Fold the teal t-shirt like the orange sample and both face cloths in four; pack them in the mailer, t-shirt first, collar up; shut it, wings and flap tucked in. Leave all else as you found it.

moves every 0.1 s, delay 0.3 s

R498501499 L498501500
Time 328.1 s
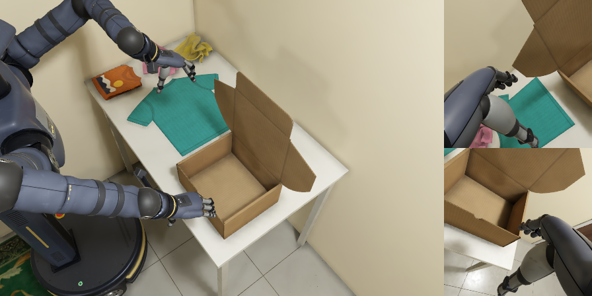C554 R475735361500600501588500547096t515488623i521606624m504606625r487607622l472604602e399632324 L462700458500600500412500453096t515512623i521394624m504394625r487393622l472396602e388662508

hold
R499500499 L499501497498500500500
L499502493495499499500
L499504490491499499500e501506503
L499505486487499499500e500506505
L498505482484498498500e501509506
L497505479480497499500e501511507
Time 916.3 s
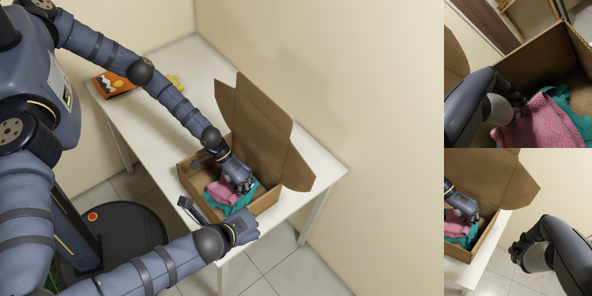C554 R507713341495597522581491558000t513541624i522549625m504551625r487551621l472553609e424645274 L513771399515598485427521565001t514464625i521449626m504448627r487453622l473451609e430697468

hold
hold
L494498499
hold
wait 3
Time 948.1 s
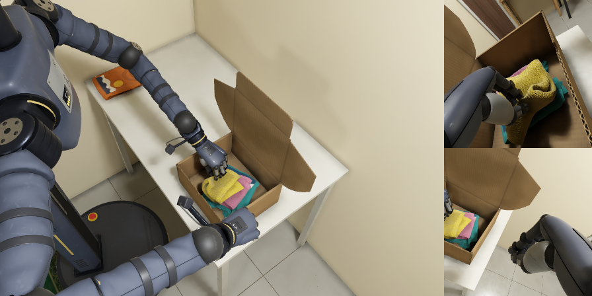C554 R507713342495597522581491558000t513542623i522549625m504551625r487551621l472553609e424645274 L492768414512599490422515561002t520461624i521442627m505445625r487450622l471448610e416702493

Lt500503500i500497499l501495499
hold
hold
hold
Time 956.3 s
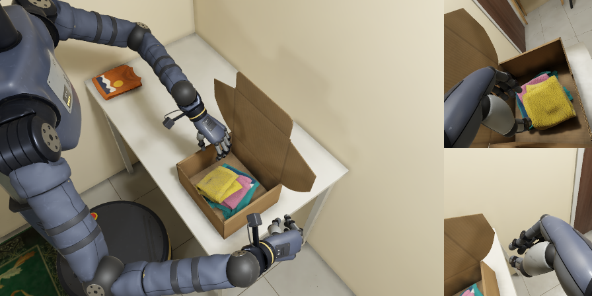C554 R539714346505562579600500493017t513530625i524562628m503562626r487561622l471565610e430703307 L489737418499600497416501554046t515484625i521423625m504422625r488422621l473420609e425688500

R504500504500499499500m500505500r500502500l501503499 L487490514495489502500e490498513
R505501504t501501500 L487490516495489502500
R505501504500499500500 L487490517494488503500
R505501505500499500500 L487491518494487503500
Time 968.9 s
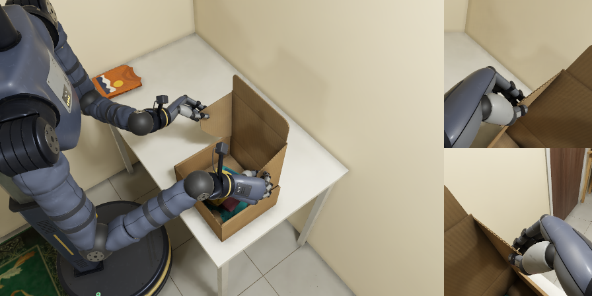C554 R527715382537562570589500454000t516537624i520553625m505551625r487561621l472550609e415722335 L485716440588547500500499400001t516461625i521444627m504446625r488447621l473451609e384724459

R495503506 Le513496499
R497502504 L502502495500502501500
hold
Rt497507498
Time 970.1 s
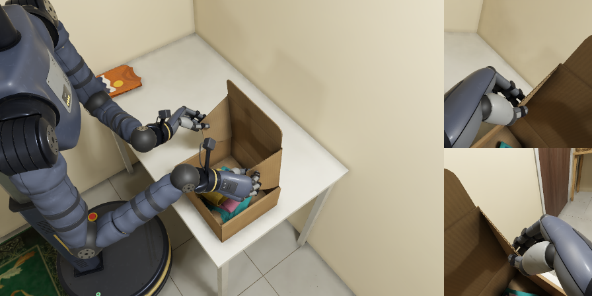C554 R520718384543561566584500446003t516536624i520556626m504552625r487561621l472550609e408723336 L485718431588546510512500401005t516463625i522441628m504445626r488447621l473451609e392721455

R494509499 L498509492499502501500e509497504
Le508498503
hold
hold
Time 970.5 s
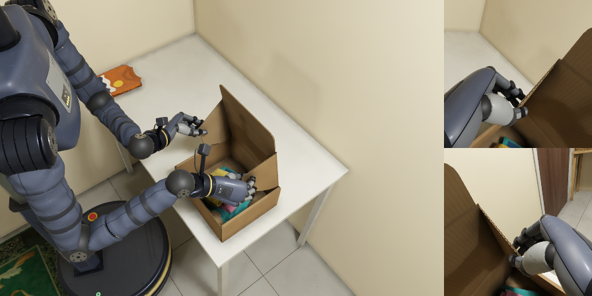C554 R517720382543561566584499446003t514536624i521557626m504552625r487561621l472550609e404723334 L483721428588546511512501401007t515464625i522440628m504444626r488447621l473451609e394721455

Rt500508497i500490496m499500500
R499504501 L502504497
R496507499t500507498m500498499 L499508495t501489496i498516495e506498506
R493511496 L495512493500504500500e509497510
R491515494 L493515492500504499500e509497512
R490517493 L491517491e509497511
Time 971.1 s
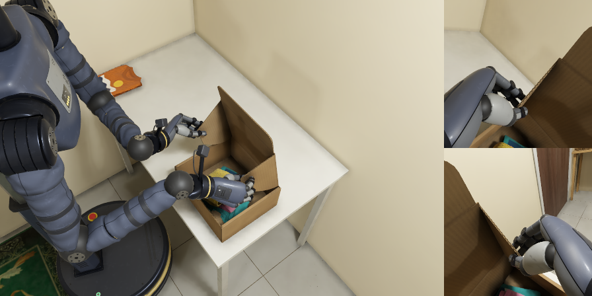C554 R516721382543561566584500446003t515537624i521557626m504552625r487561621l472550609e403723334 L483722428588547511513500401008t515464625i522440628m504444626r488447621l473451609e394721456

R490518493 L491518491499503500500e509497510
R491519494 L492518492499503499500t502490497e509497509
R492520494 L492519493e504499506
R492520494 L493519494500503500500
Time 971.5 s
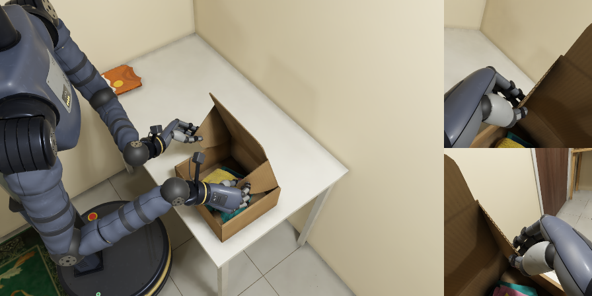C554 R513725379543561566584500446003t515536624i522556626m504551625r487561621l472550609e397722331 L479726425589545510511501401007t515464624i522440628m504445626r488447621l473451609e396720459

R493521495 L493519494500503500500
R493521495 L494520494499503499500
R494521496 L495519494499503499500
R495519497t501507498i499491497 L496517496
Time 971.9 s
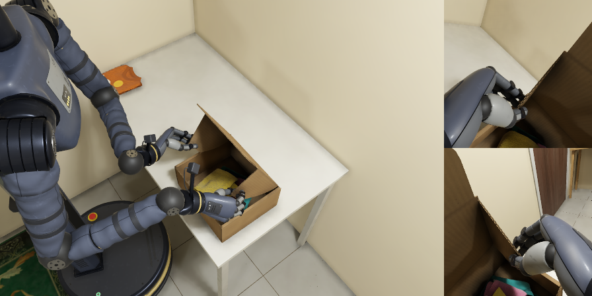C554 R510732375543561567584500446002t515536624i522556626m504551624r487561621l472550609e392721328 L475733423590543509510501401007t515465624i522441628m504445626r488447621l473451609e396720461

R496516498 L497514496499503500500
R497513499 L498511497t504489497m500502499
R498509500
R499506501
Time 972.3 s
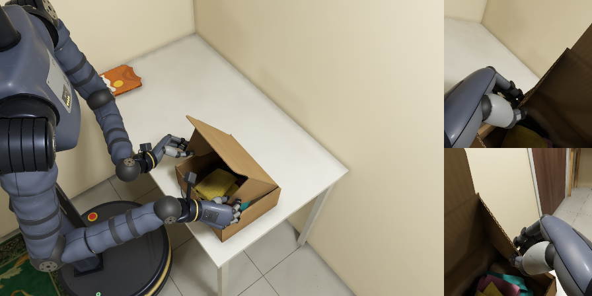C554 R508738373543561567584500446001t515536624i522555625m504550624r487561621l472550609e388721327 L473739421591541508509500400007t514465624i522441628m504445626r488447621l473451609e393721460

L501502498
hold
Lt503490498i499513496
Lt501496500i500506499m500501500
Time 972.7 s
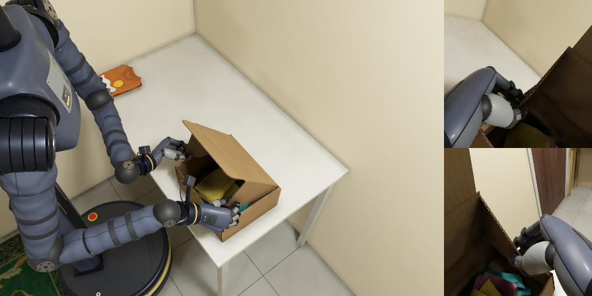C554 R507741373543561567584500446001t516537624i521555625m504550624r487561621l472550609e387720327 L472742421591541507508500400007t515465624i522441628m504445625r488447621l473451609e392722460

Lt500501500i500499500m500499500
Lt500501500i499498500m500498500r500498500l500498500
Lt500502499i499498499m500497499r500496500l500496500
L501501500500501500500t500503499i499497499m500495500r500495500l500495500
L500501500t501510499i500489498m500489500r500491500l500484500
Li500486498m500489500r500491500l500482500
Lt501506500i500490497r500490500
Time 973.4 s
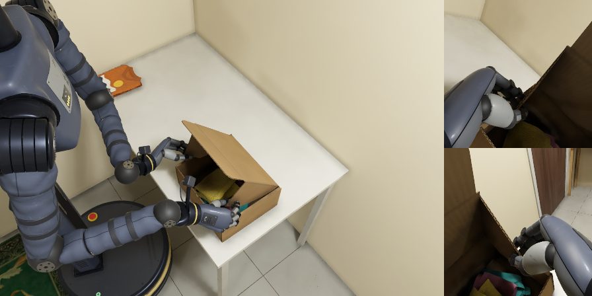C554 R507741372542561567584500446001t516537624i521555625m504550624r487561621l472550609e387720327 L472742420591541506507500400011t514467625i521438628m504444626r488446621l473450609e392722460

Li500497498m500496500r500493500l500492500
Li500504499
Li500505501m500499500l500498500
Li500505501
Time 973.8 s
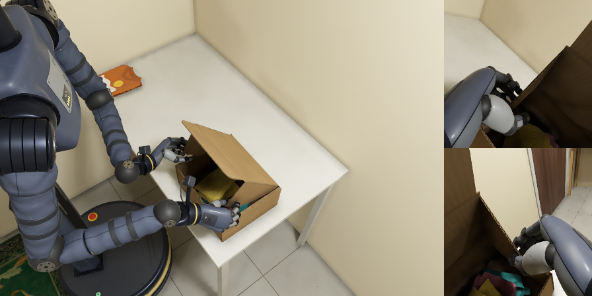C554 R507741373542561567584500446001t516537624i521555625m504550624r487561621l472550609e387720327 L472742420591541506507500400033t515476624i521425625m504431625r488435621l473432609e392722460

Li500504501
Li500504500m500501500
L497500498
L493500496
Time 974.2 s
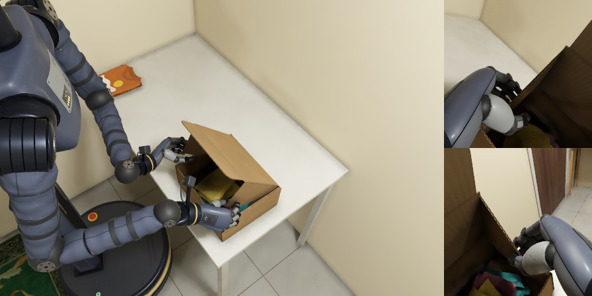C554 R507741373542561567585500447001t516537624i521555625m504550624r487561621l472550609e387720327 L472742420591541506507500400033t515476624i521428625m504430625r488431621l472428609e392722460

L489499493i500503499e503499498
L487498492
L486497492i500503499
L486498492i500503500
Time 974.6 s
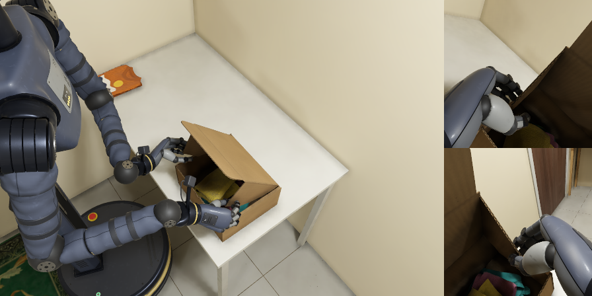C554 R507741373542561567585500447001t516537624i521555625m504550624r487561621l472550609e387720327 L471742420591541506507500400031t515476624i521430626m504431625r488431621l472428609e391722460

L488498494
L490499495i500502500e496501496
L493500496e496500496
hold
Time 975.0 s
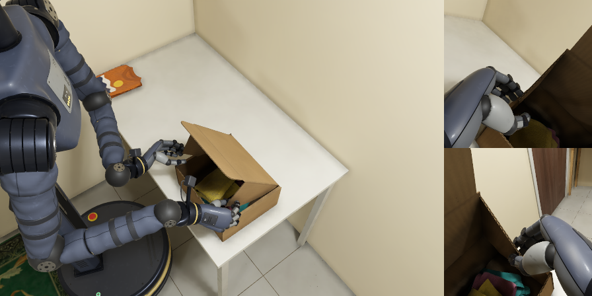C554 R507742373542561567585500447001t516537624i521555625m504550624r487561621l472550609e387720327 L465741416591541506507500400030t515476624i521431625m504431625r488431621l472428609e389722458

Li500501500
hold
L499500500
Li500501499
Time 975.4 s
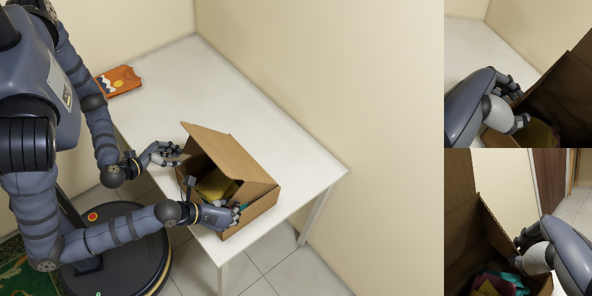C554 R507742373542561567585500447001t516537624i521555625m504550624r487561621l472550609e387720327 L463740415591541506507500400030t515476624i521432625m504431625r488431621l472428609e387723457

L498501502499500502500t500496500m500505500r500504500l500505500
L496503506497500507500i500501500
L494505510496500511500t500496500i500499500m500505500r500504500l500505500e490503506
L494505512496501513500t500496500m500505500r500504500l500506500e484504505
L496504514495502512500t500496500m500505500r500504500l500506500e484503505
L498502514495503511500m500505500r500504500l500506500e485502505
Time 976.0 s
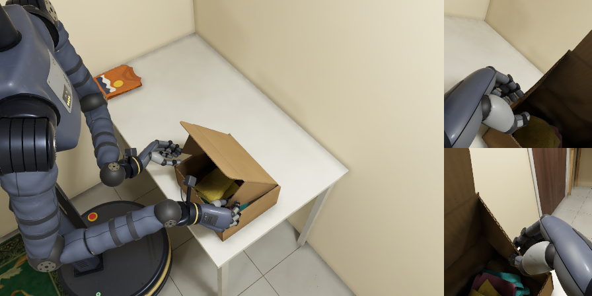C554 R507742373542561567585500447001t516537624i521554625m504550624r487561621l472550609e387720327 L462741416590543505507499400027t515475624i521432625m504433625r488432621l472430609e386723458

L498500513496505511500t500496500i500499500m500505500r500504500l500506500e487501504
L499499513497506510500m500505500r500504500l500506500e491501506
L501498513497506509500t500496500m500505500r500504500l500506500e498500510
L503496513498507508500t499496500i500499500m500505500r500504500l501505500
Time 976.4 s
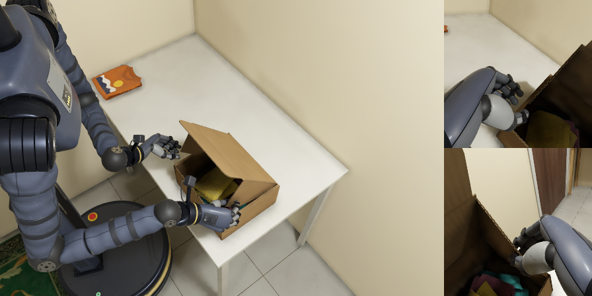C554 R507742373542561567585500447001t516537624i521554625m504550624r487561621l472550609e387720327 L461743421581559500505492400020t515470624i521431625m504439625r488437621l472438610e377725460

L504494513498509507500t499496500m500505500r500504500
L504493512499510506500t500496500r500505500
L505492510499511506500t500496500i500499500r500505500
L505490510500512505500t500496500
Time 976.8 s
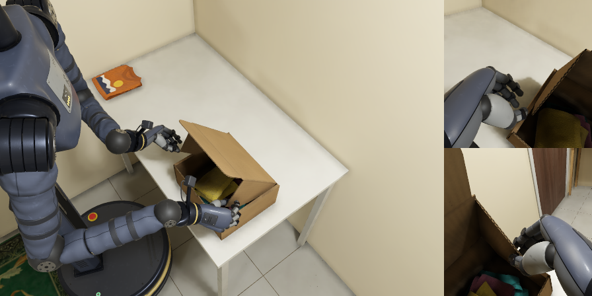C554 R507742373542561567585500447000t516537624i521554625m504550624r487561621l472550609e387720327 L461742426570571489498487401013t516466624i521430625m504445625r488442621l472445610e373725464

L506489509501513504500t500496500
L507488508502513504500t500499500r500496500l500496500
L507488508502514504500t501494498i500504500m500502499r500496500e519494520
L507487507502514503500t500498500m500501500r500501500l500501500e519493522
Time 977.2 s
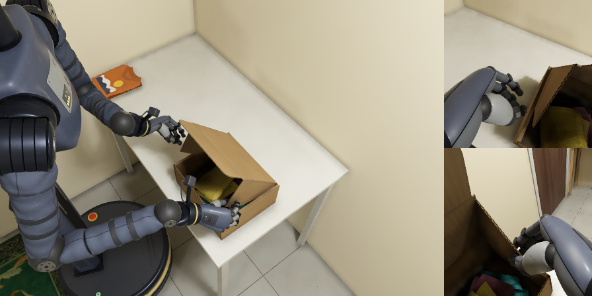C554 R507742373542561567585500447000t516537624i521554625m504550624r487561621l472550609e387720327 L463738432559577476481484403006t515460624i521429625m504449625r488448622l473447610e375724472

L507486506503515502500i500504500m499500500
L507486505504515502500i500504500m500499500
L507486505505516501500i500504500m500500499
L507486504505516501500i500504500
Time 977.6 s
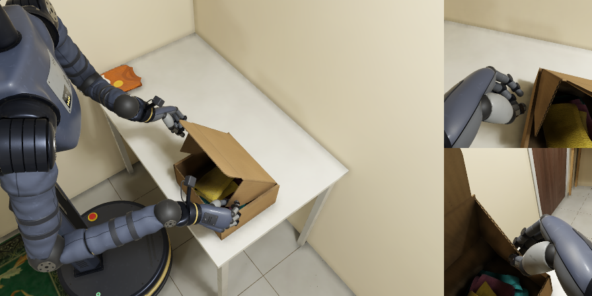C554 R507742373542561567585500447000t516537624i521554625m504550624r487561621l472550609e387720327 L466733435549581467462486408001t516457624i521431625m504450625r488446622l473444610e380722481

L507486503506516501500i500504500m500501500
L506486501506516501500i500504500e522487517
L506486501506516501500i500504500e521486517
L506487500506516501500i500504500e520486515
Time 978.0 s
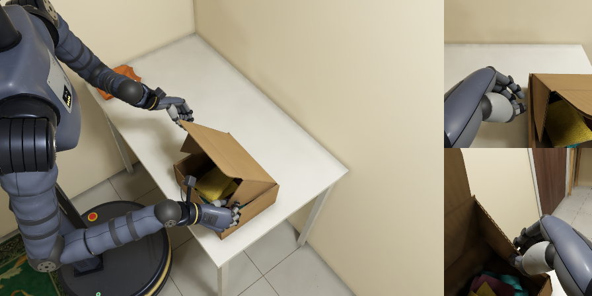C554 R507742373542561567585500447000t516537624i521554625m504550624r487561621l472550609e387720327 L469727437540584463444490418000t515457624i521435625m504449625r488449621l473447610e385718489

L505487500507515500500i500504500e520486514
L505487499507515500500i500505500
L506488499507515501500i500505500
L506488499507515501500i500505500
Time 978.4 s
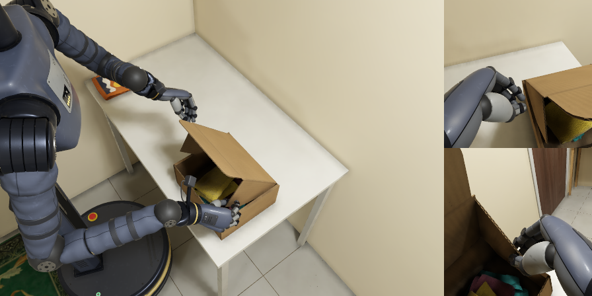C554 R507742373542561567585500447000t516537624i521554625m504550624r487561621l472550609e387720327 L472721438528589462424496435000t515457624i521441625m504449626r488449621l473447610e393713496

L506488498508515500500i500504500
L506489497508515500500t501491497i499504498m500502499
L506490496507515501500t501486495i499506497m501503498
L505490496506514501500t500495498i500501499m500501499
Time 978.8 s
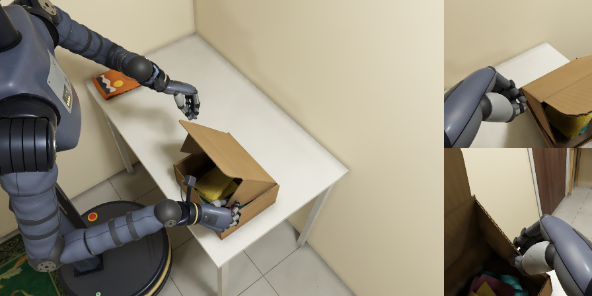C554 R507742373542561567585500447000t516537624i521554625m504550624r487561621l472550609e387720327 L474716438520592466413501451000t515457625i521445626m504449626r488449621l473447610e400708501

L505489496506514501500
L506490495507514501500
L506490494506514501500
L505490493506514501500
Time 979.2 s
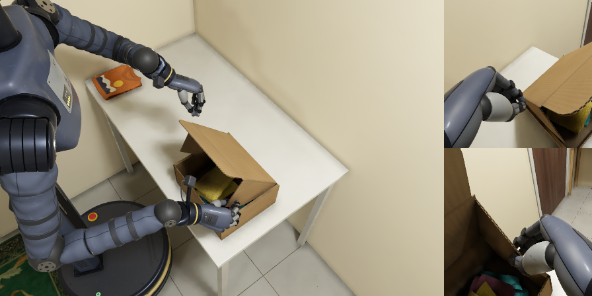C554 R507742373542561567585500447000t516537624i521554625m504550624r487561621l472550609e387720327 L477711437512596473404504472000t515455624i521446625m504450625r488449621l473447610e407702503

L505491492506513500500
L505491491505513500500e517484500
L505491491504513501500
L504492491504513501500
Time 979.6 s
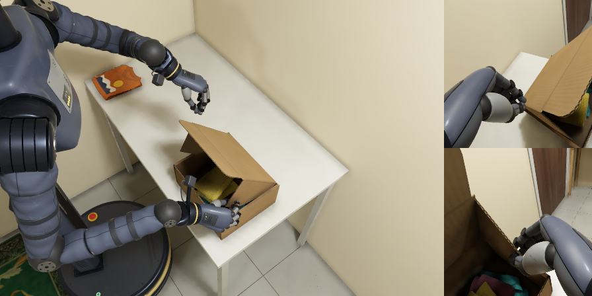C554 R507742373542561567585500447000t516537624i521554625m504550624r487561621l472550609e387720327 L480706435505598482400504496000t515456624i521446625m504450625r488449621l473447610e414696504

L503493489504513501500
L503492488504512501500
L503493488504512500500
L503494487503512500500
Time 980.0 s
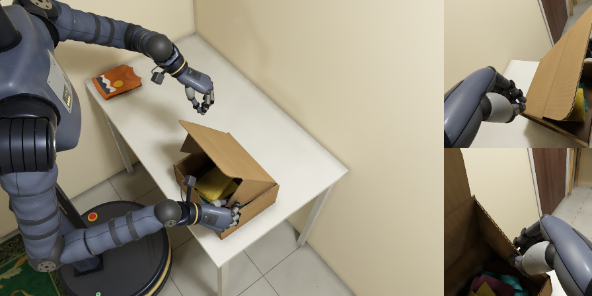C554 R507742373542561567585500447000t516537624i521554625m504550624r487561621l472550609e387720327 L483702431501599488401503516000t515456624i521446625m504450625r488449621l473447610e420691504

L502494486502512500500
L502495486502512501500
L502495485502512500500
L501496484502512500500
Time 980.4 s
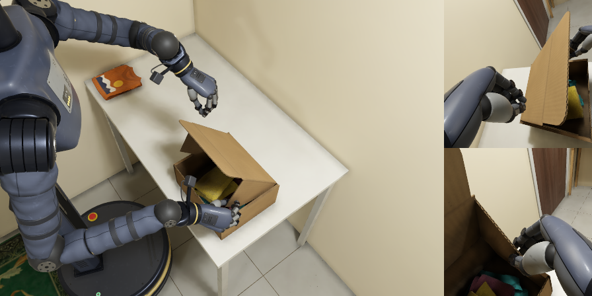C554 R507742373542561567585500447000t516537624i521554625m504550624r487561621l472550609e387720327 L484698426498600494406500534000t515456624i521446625m504450625r488449621l473447610e426686501

Rt499507498i499492497 L500496484502511500500
L500497484501511500500
L500498484500510499500e509489494
L500498484500510499500e509489495
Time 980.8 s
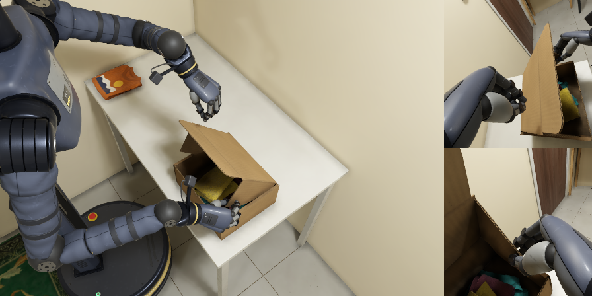C554 R507742373542561567585500447000t516537624i521554625m504550624r487561621l472550609e387720327 L486696421497600497413499549000t515456624i521446625m504450625r488449621l473447610e430683497

L499499484501510499500
L499500483500509499500
L499500484500509499500
L499500484500509498500
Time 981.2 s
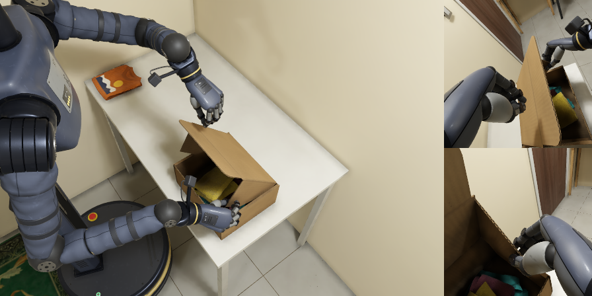C554 R507742373542561567585500447000t515537624i521554625m504550624r487561621l472550609e387720327 L486695414497600500423498564000t515456624i521446625m504450625r488449621l473447610e434679494

L499501486499507498500
hold
hold
L498500500500500500500
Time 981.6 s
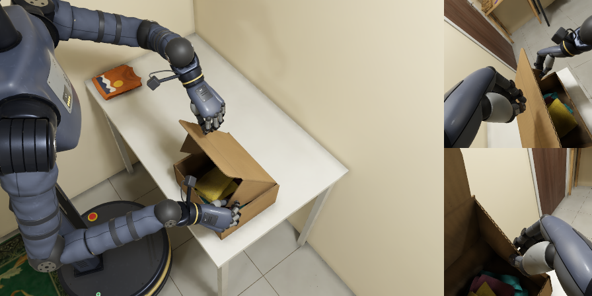C554 R507742373542561567585500447000t515537624i521554625m504550624r487561621l472550609e387720327 L487695407499600500433499574000t515456624i521446625m504450625r488449621l473447610e437678490

hold
L497501499
L493505497
L490507496
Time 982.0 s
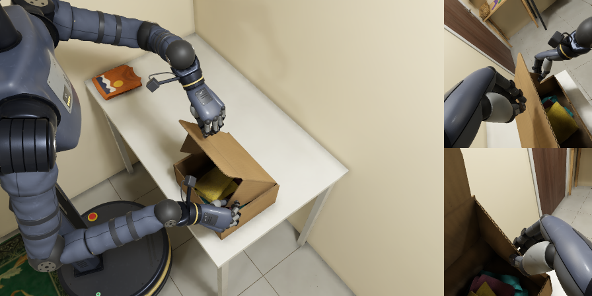C554 R507742373542561567585500447000t515537624i521554625m504550624r487561621l472550609e387720327 L487695405500600500435500576000t515456624i521446625m504450625r488449621l473447610e437678489

L491506496
L492506496
L493506495501500499500
L493505495502500498500
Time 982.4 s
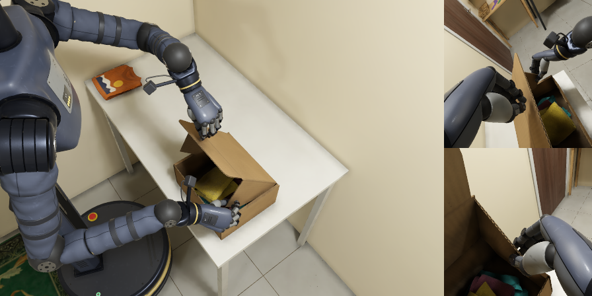C554 R507742373542561567585500447000t515537624i521554625m504550624r487561621l472550609e387720327 L485696404500600500435500576000t515456624i521446625m504450625r488449621l473447610e436680489

L493505496502500498500
L494506496502500498500
Rt502507498 L494507496502500498500
L494507496502500498500
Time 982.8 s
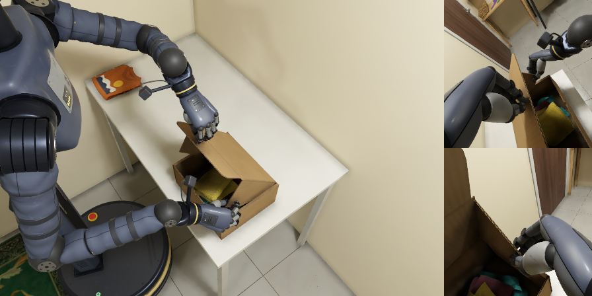C554 R507742373542562567585500447000t514537624i521553625m504550624r487561621l472550609e387720327 L482698402502600501435500576000t515456624i521446625m504450625r488449621l473447610e436681488

L494507496502500498500
L494508497
L494509497502500498500
Rt502508498m500498500l500499500 L494509497502500498500
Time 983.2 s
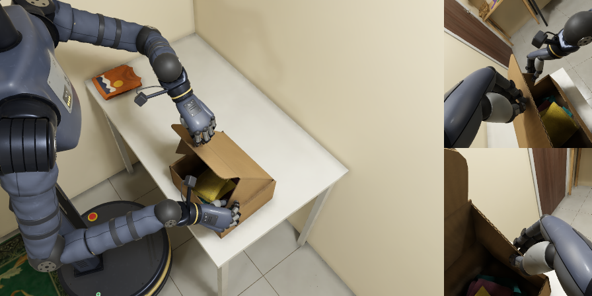C554 R507742373542562567585501447000t514537624i521553625m504551625r487561621l472550609e387721327 L481701401505600504434500576000t515456624i521446625m504450625r488449621l473447610e436682487

L494509497503500497500
L495510497505500496500
Rt503510497m500498499 L495510496506500495500
L495510496506501494500
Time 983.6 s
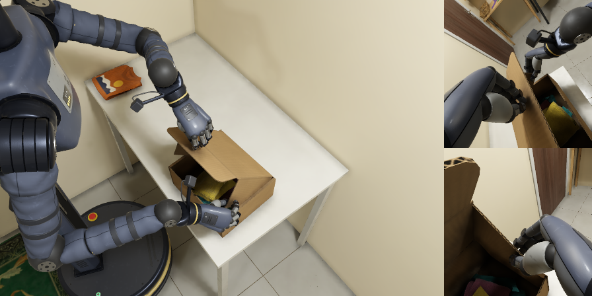C554 R507742373542562567585500447000t514536624i521552625m504550625r487561621l472550609e387721327 L479703400508600506434501575000t515456624i521447625m504450625r488449621l473447610e435683486

L495510497506501493500
L495511498506500494500
L495511498506500494500t500497499
L496511498506500494500
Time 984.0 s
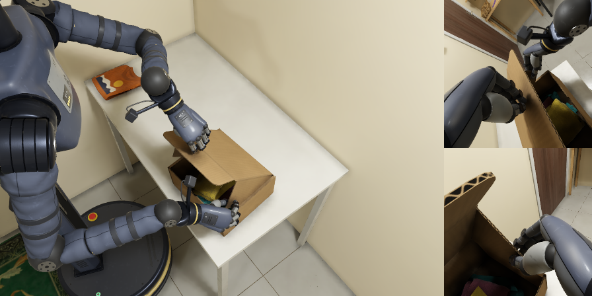C554 R507742373542562567585500447000t514536625i521551624m504550625r487561621l472549609e387721327 L478706399516598514435500576000t515456624i521447625m504450625r488449621l473447610e436683485

L497511498506500494500i500499500
L497510498505500495500i500499500
L498507499503500497500
hold
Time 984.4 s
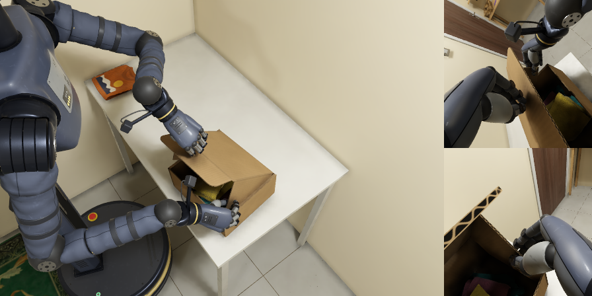C554 R507742373542562567585500447000t514536624i521551624m504550625r487561621l472549609e387721327 L478709399525594522435500576000t514457624i521448625m504450625r488449621l473447610e436684483

hold
hold
Rt503510497m501497498 L498503499
Lt500497499
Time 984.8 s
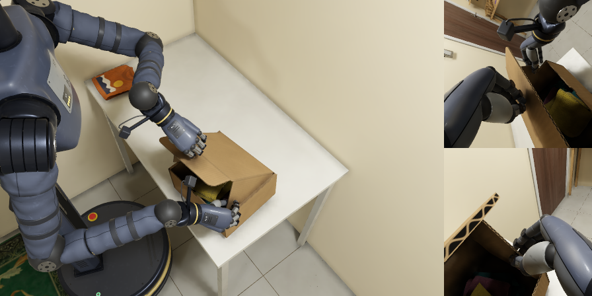C554 R507742373542562567585500447000t514536624i521551624m504550625r487561621l472549609e387721327 L478710399529592525435500576000t514457624i521448624m504450625r488449621l473447610e436684482

hold
hold
hold
hold
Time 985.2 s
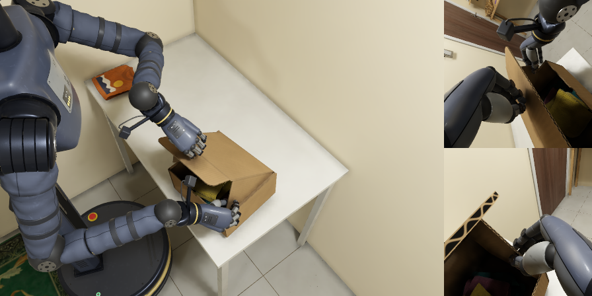C554 R507742373542561567585500447000t515536624i521551624m505550625r487561621l472549609e387721327 L478710399529592525435500576000t514457624i521447625m504450625r488449621l473447610e436684482

hold
R500501498501499500500 L499499500498500500500
R501503498502499501500 L499495500496500500500
R501504497503498502500 L500492500494500499500
R501505498504497502500 L501490500493501499500
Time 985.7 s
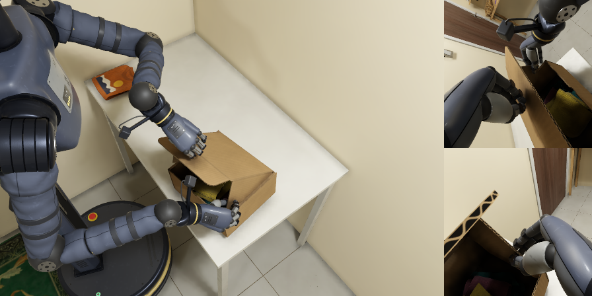C554 R507742373542561567585500447000t515536624i521551624m505550625r487561621l472549609e387721327 L478710399529592524435501576000t514457624i521447625m504450625r488449621l473447610e436684482

R501505497505497502500 L501491499493501499500
R501506497505498502500 L502493499492500499500t500497499
R502505497505497502500 L502495497491500499500
R503507496505497503500 L504497496491501498500
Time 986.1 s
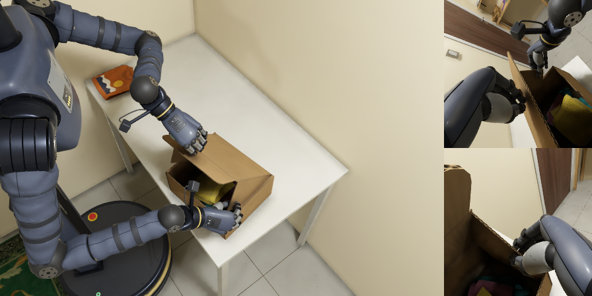C554 R508743372538559571586504450000t515536624i521551624m505550624r487561621l472549609e389719323 L478707399530594517435507576000t514457624i521446625m504450625r488449621l473447610e435685485

R503507496505497503500 L506499493491501498500
R503507497505497502500 L508500490490500499500
R503507497505498502500 L509500488490500499500t500497499i500502500
R502507497505498502500i500496499 L510500486491501498500
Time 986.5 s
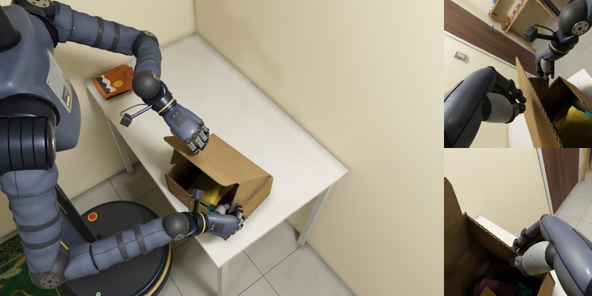C554 R509745372533554577588512454000t516536625i521550624m505550624r487561621l472549609e393717316 L480704397533594503436520574000t514456624i521446625m504450625r488449621l473447610e432687488

R502505498504498502500 L510500484491501498500e499503496
R502504498503498502500 L510500483491500498500
L510501483492500499500
R499502499 L510502484493501499500
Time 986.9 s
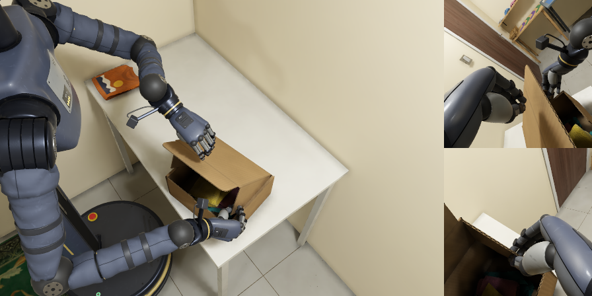C554 R510747371529550581589517458000t516536625i521550624m505550624r487561621l472549609e397714310 L484704392534594491437530572000t514456624i521446626m504450625r488449621l473447610e430691487

L509501485494501499500t500496499
L507501487495500499500
L503501492497500499500
hold
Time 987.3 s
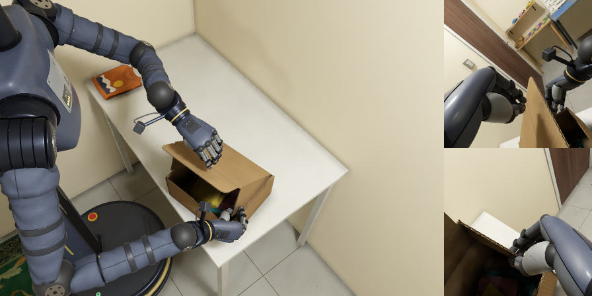C554 R511748370527549583590519460000t516535625i521550624m505551624r487561621l473549609e400712308 L490703384536591478438540568000t514456624i521446626m504450625r488449621l473447610e429693483

hold
L498502494500499500500
L497503488
L495504488500499500500
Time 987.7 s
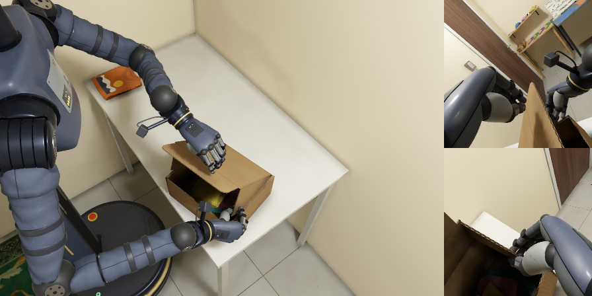C554 R511748370527549583590519460000t516535625i521550624m505551624r487561621l473549609e400712308 L492703381536590475439544566000t514456624i521446626m504450625r488449621l473447610e429695480

L495505492
L495506495
Rt502511497i499497499l497500500 L495506495
L495505495
